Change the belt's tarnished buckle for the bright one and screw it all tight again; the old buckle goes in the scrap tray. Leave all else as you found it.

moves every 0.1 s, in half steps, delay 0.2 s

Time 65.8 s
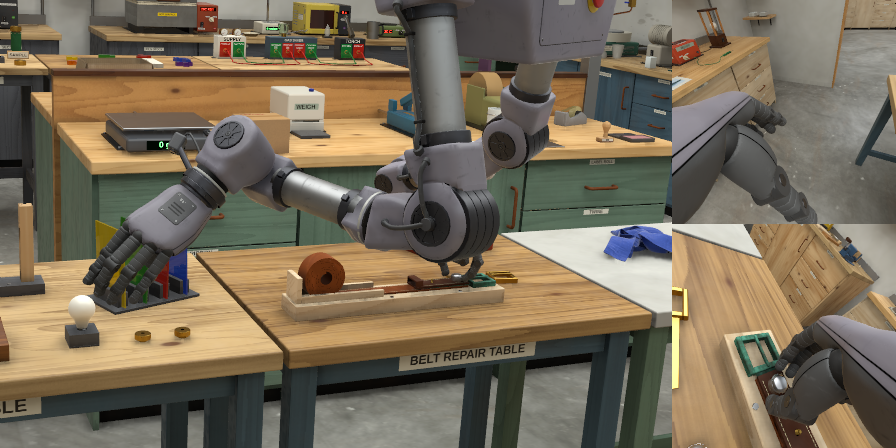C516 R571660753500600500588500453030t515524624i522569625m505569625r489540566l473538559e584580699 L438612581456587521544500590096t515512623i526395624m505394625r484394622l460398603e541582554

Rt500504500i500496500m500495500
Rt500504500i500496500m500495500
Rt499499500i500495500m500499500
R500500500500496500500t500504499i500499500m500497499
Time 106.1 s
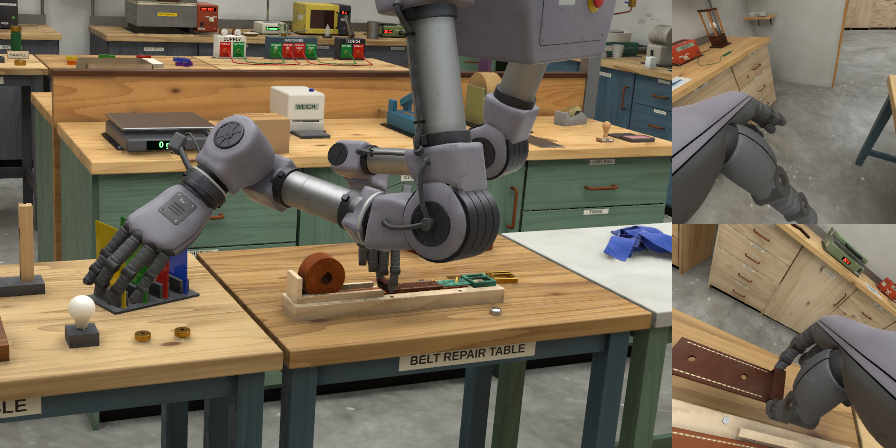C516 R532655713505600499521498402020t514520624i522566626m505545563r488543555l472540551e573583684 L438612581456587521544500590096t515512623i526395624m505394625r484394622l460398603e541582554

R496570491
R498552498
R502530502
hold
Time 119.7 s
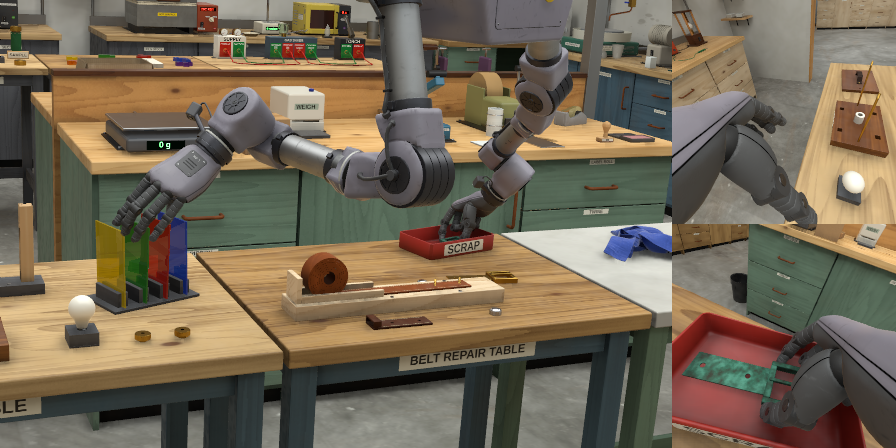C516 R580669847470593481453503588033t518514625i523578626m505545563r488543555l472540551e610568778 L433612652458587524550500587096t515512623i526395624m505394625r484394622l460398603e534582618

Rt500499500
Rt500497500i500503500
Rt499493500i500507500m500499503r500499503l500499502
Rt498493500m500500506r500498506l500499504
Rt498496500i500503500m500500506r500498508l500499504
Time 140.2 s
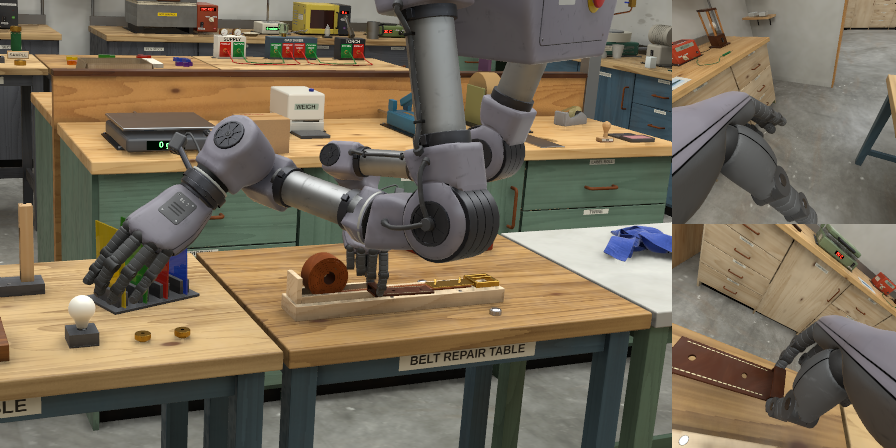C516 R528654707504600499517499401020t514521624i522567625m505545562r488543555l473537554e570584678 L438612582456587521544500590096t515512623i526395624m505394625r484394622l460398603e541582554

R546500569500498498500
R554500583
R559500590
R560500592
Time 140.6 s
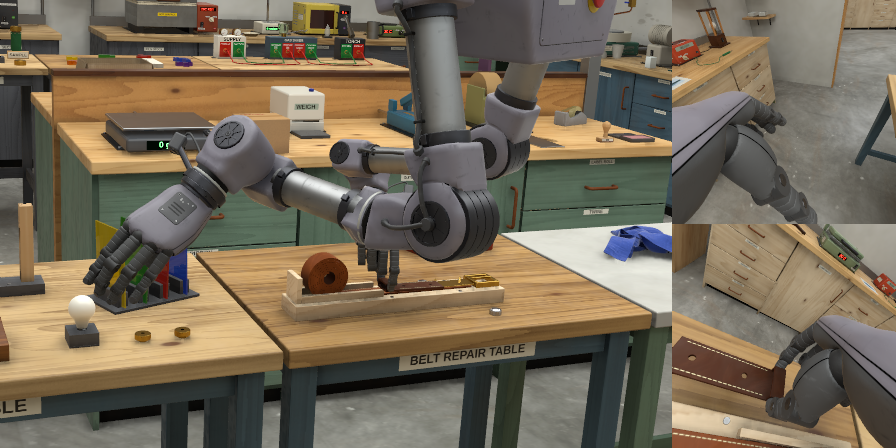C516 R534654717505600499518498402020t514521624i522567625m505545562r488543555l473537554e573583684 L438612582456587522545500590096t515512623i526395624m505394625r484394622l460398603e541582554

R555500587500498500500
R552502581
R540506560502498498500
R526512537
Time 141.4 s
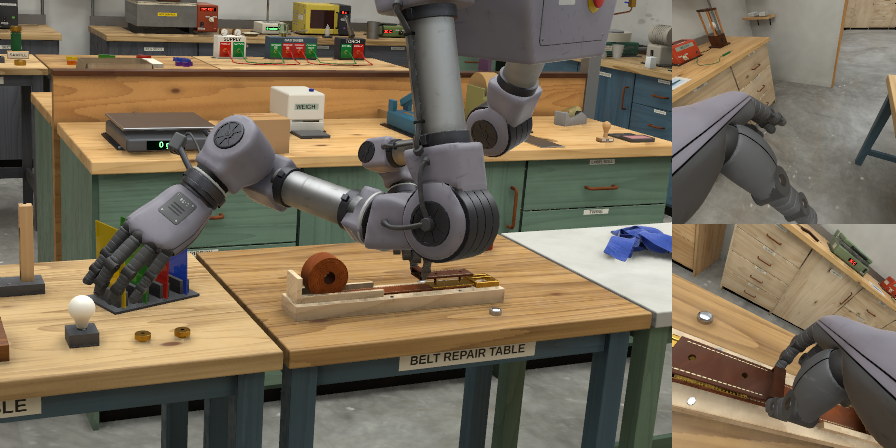C516 R551656743506600500519499402020t514521624i522567625m505545562r488543555l473537554e577576705 L438612582456587522545500590096t515512623i526395624m505394625r484394622l460398603e541582554

hold
R500510500
R500518498
R498522498
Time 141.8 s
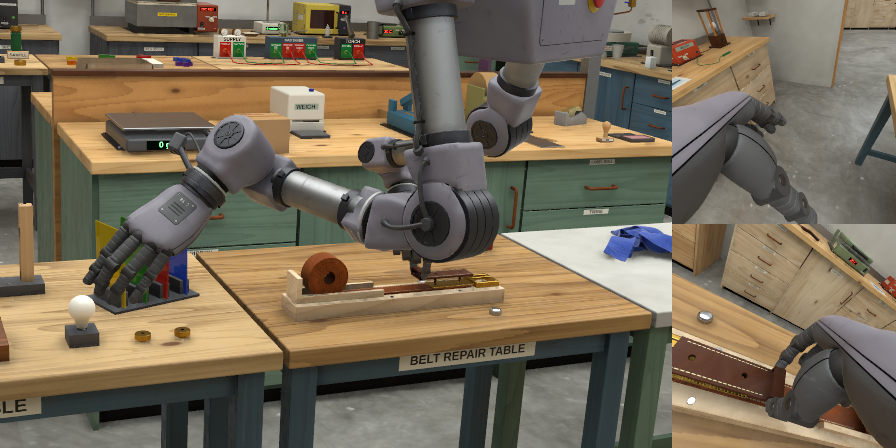C516 R551656743506600500519499402020t514521624i522567625m505545562r488543555l473537554e577577705 L438612582456587521544500590096t515512623i526395624m505394625r484394622l460398603e541582554

R500520500
hold
R500504500
hold
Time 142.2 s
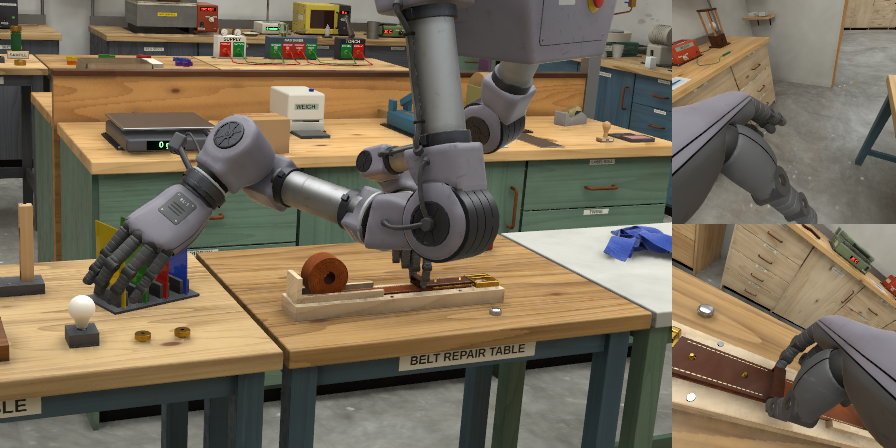C516 R551661743506600500519499402020t514521624i522567625m505545562r488543555l473537554e574575706 L438612582456587521544500590096t515512623i526395624m505394625r484394622l460398603e541582554

hold
Rt503519496i498482494
Rt501506499i499494499
Rt500499500i500501500
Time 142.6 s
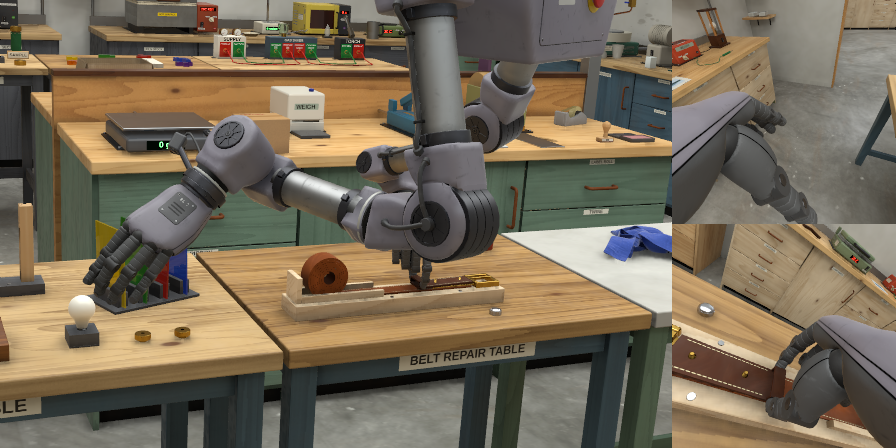C516 R551661743506600500519499402020t514521624i522568625m505545562r488543555l473537554e574575706 L438612582456587521544500590096t515512623i526395624m505394625r484394622l460398603e541582554

hold
hold
Rt501500500i500501500
Rt500497500i500502500
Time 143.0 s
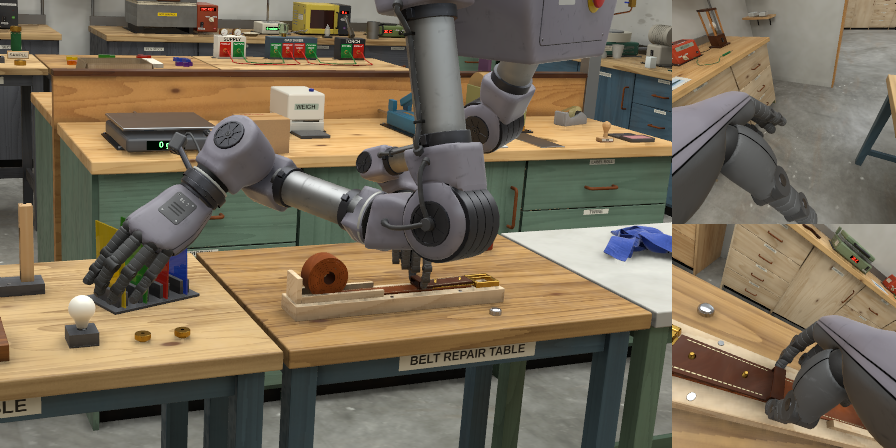C516 R551661743506600500519499402023t514519624i522570626m505545562r488543555l473537554e574575706 L438612582456587521544500590096t515512623i526395624m505394625r484394622l460398603e541582554

Rt501494500i501508500m500499503r500499503l500500502
Rt501493500i501509500m500498507r500497506l500501503
Rt501497500i501506500m500499509r500498507l500501504
Rr500499506
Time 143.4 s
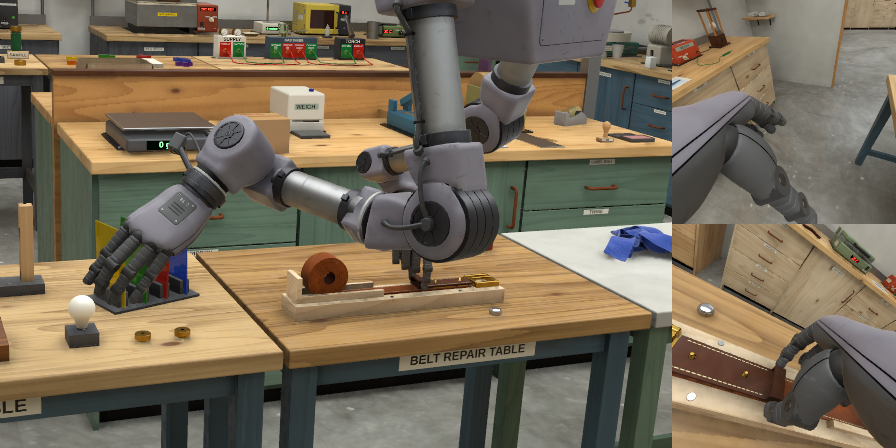C516 R551661743506600500519499402029t514515624i523575626m505544564r488542557l473537555e574575706 L438612582456587521544500590096t515512623i526395624m505394625r484394622l460398603e541582554

Rm500500505r500500504l500500502
R500498500m500500503r500500503
R500486500
R500476500
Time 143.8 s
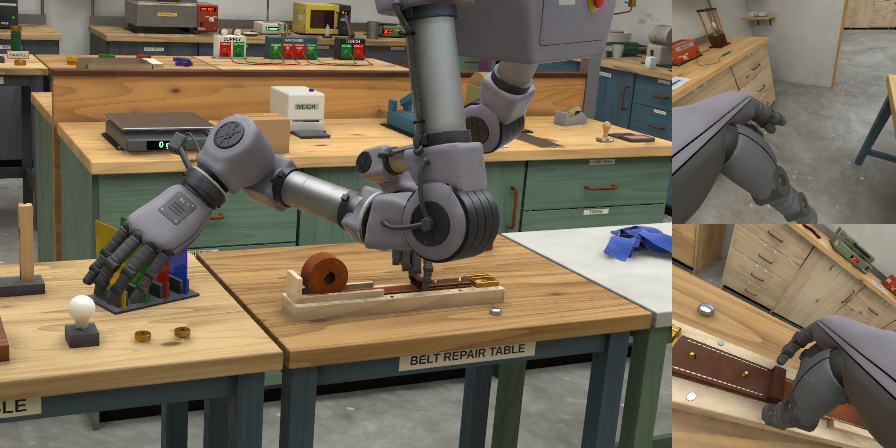C516 R551661743506600500519499402033t515513624i523579626m505543573r489540565l473537559e574575706 L438612582456587521544500590096t515512623i526395624m505394625r484394622l460398603e541582554

R500472502
R500474502
R502484500
hold
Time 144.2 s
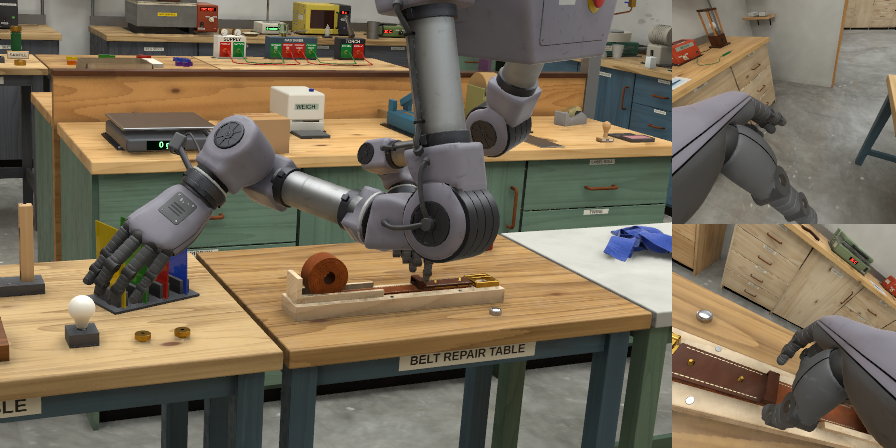C516 R550656743506600500519499402033t515513624i523579626m505543574r489541566l473537559e577577705 L438612582456587521544500590096t515512623i526395624m505394625r484394622l460398603e541582554

hold
R498500502
hold
hold
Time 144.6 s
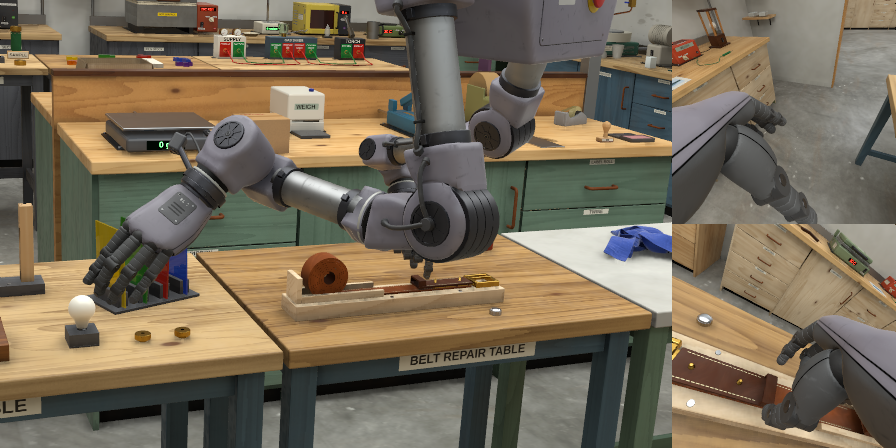C516 R551655743506600500519499402033t515513624i523579626m505543574r489541566l473537559e578577705 L438612582456587521544500590096t515512623i526395624m505394625r484394622l460398603e541582554

Rt500498501i500504501m500500505
Rt500490501i501513501m500505523
Rt500481500i502519500m500528543
Rt500479498i502518498m500552542
Rt500485498i501512498m500554525
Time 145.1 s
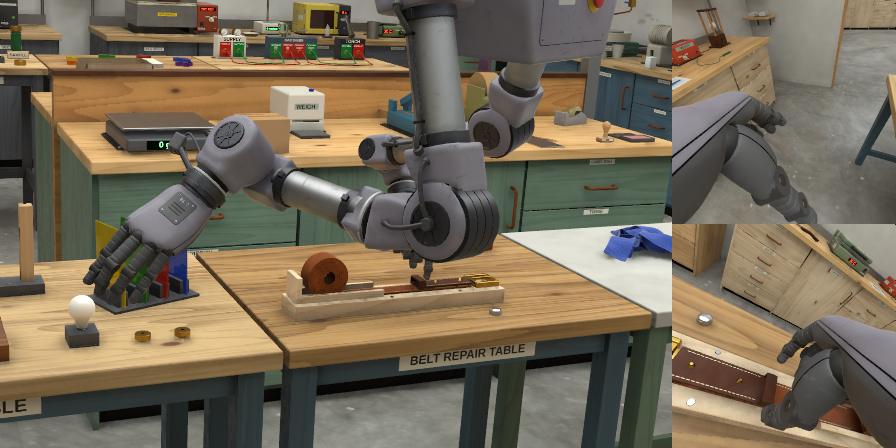C516 R551655743506600500519499402039t515510625i524585627m505543583r489541566l473537559e578577705 L438612582456587521544500590096t515512623i526395624m505394625r484394622l460398603e541582554

Ri501507498m500533506
Rm500515500
hold
hold
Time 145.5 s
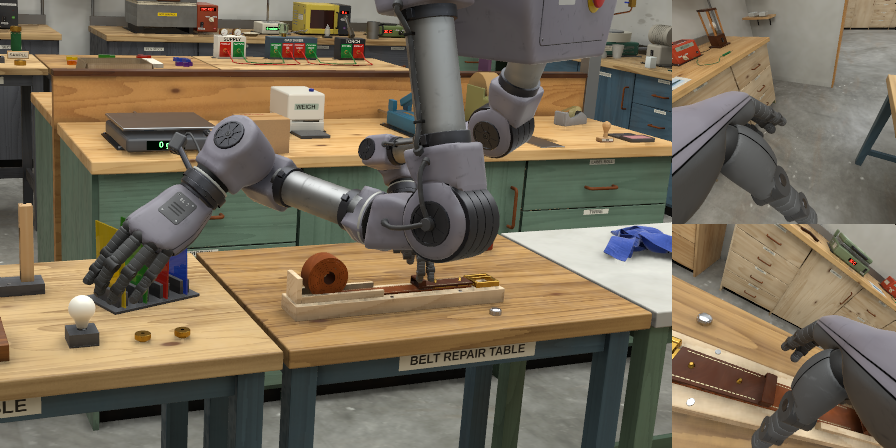C516 R550655743506600500519499402096t515489623i526605625m505601626r489541566l473537559e578577705 L438612582456587521544500590096t515512623i526395624m505394625r484394622l460398603e541582554

hold
R524498492500498502500t500505501i500501499m500499499
R550498485t500509502i500498500m500496500
R582500476500496502500t500511501i500495499m500492500
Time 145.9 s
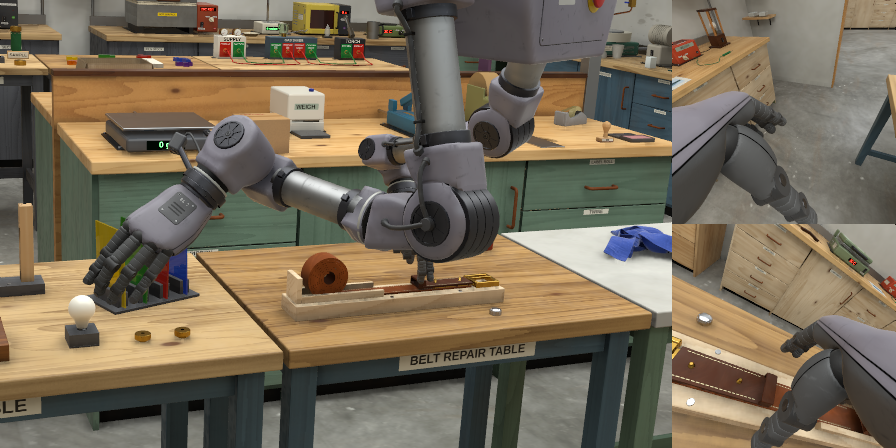C516 R551655743506600500519499402096t515488623i525601626m505606626r489541566l473537559e578577705 L438612582456587521544500590096t515512623i526395624m505394625r484394622l460398603e541582554

R594500472499494504500t500511500i500494499m500490500
R605500468499494506500t500510500m500489500
R603500468499494504500t500509500i500495499m500490500
R594510472499494504500t500510500i499493500m500490500
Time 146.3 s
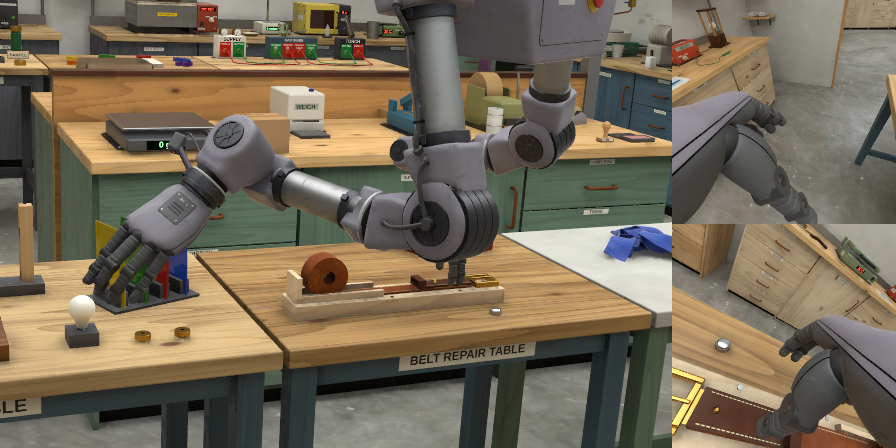C516 R567655738503600500522499403077t515502625i525593626m505596625r489541566l473537559e596580701 L438612582456587522545500590096t515512623i526395624m505394625r484394622l460398603e541582554

R577522477499496504500t500511500i499490500m500490500
R545534486499498504500t500510500i499489500m500489500
R518538493t500509500i499489500m500489500
R500528500t500502500m500495500
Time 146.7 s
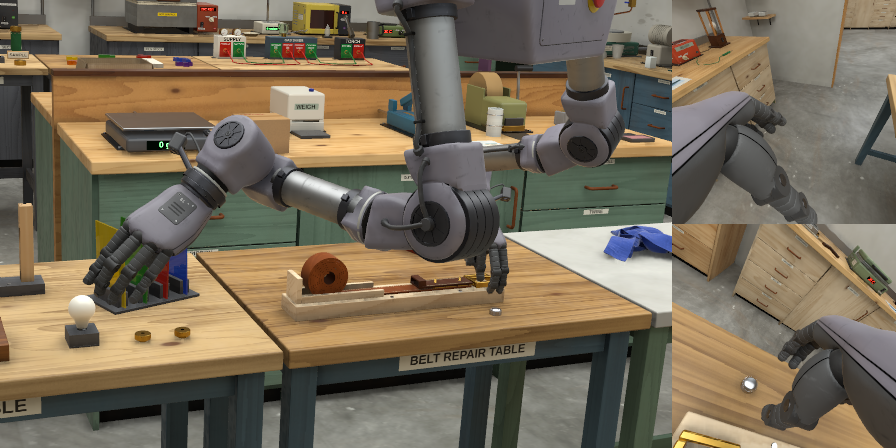C516 R585657732500600500526500403053t515515625i524583626m505583625r489541566l473537559e616577697 L438612582456587522545500590096t515512623i526395624m505394625r484394622l460398603e541582554

Rt500502500i500495500m500495500
Rm500498500
Rt501510498i500495499m500495499r500500499l500501499
R500502500t500502500i500498500m500498500r500499500l500500501
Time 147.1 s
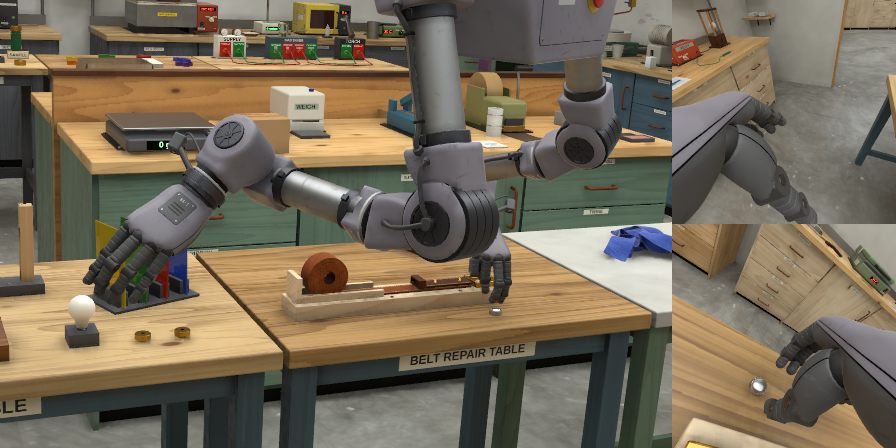C516 R586662732500600500526500403039t515520625i523573626m505574625r489541566l473537559e615577696 L438612582456587521544500590096t515512623i526395624m505394625r484394622l460398603e541582554

R511518504t500506499i500496499m500497499l500501500
R521534508t499497500i500501500m500500501r500500501l500500501
R519540506
R510536502
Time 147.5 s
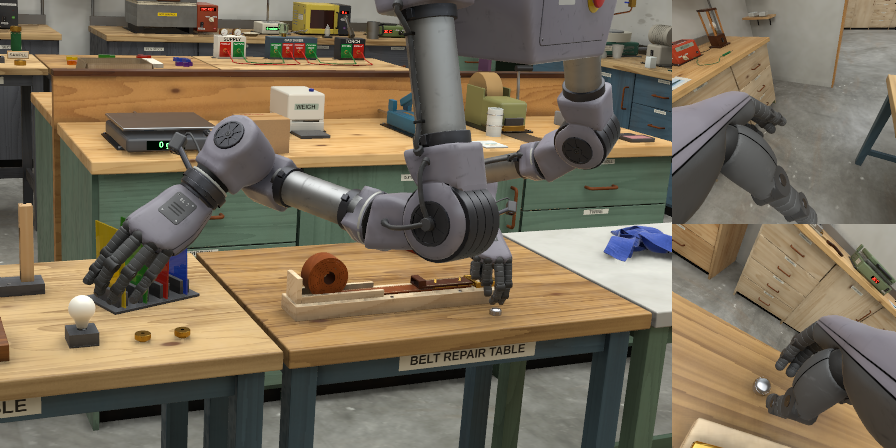C516 R588666733500600500526500403029t515526624i522569625m505570625r489540566l473538559e613578697 L438612582456587521544500590096t515512623i526395624m505394625r484394622l460398603e541582554

R504522501
hold
hold
R500502500
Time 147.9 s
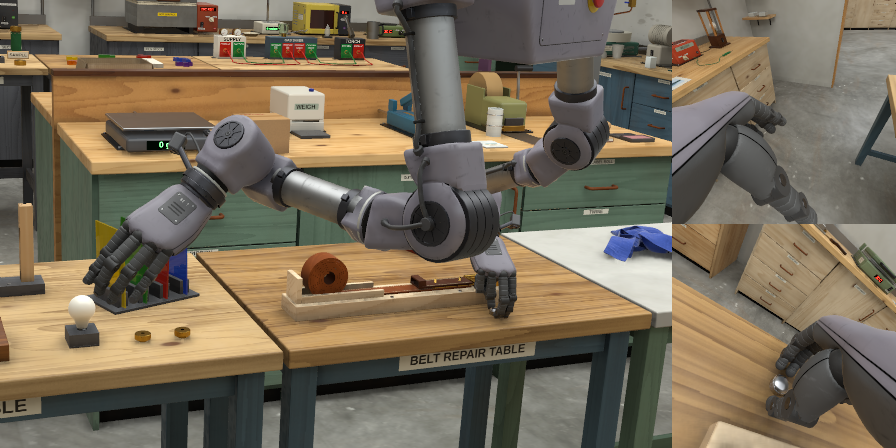C516 R590670733500600500526500403033t515523624i523571625m505571625r489540566l473538560e610578697 L438612582456587521544500590096t515512623i526395624m505394625r484394622l460398603e541582554

Ri500499500m500498499
Rt500504501i500496501m500495500
Ri500496500
Rt500504500i499494500m500495500
Rt500506500i499493500m500495500
Rt500506500i499495500m500495500
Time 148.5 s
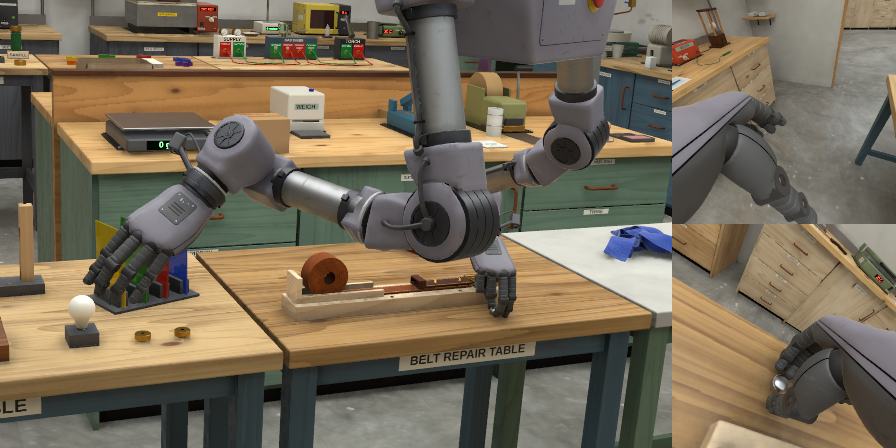C516 R590670734500600500526500403027t515525625i522568626m505567625r489540566l473538560e610578697 L438612582456587522544500590096t515512623i526395624m505394625r484394622l460398603e541582554

Ri499493500m500495500
Rt501501499i499493499m500499499
Rm500500499
Rt501508498i500497499m500497499r500500499l500500499
